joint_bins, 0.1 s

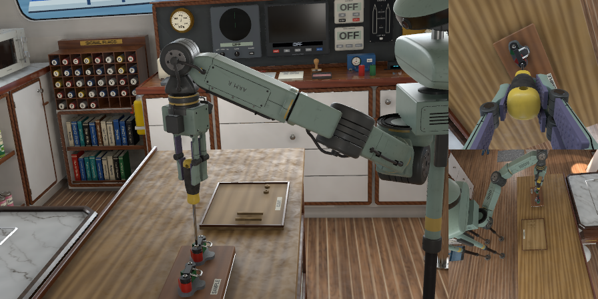R joints -61 116 73 63 72 115 112, 732 240 245, 0 0 -100, -85 53 0, 31. Torso joints 619. Base. Camera 584 1419 685, 6 -95 -31, -100 -4 -7

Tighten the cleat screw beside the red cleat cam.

128 129 130 128 127 127 173 0 128 128 128 128
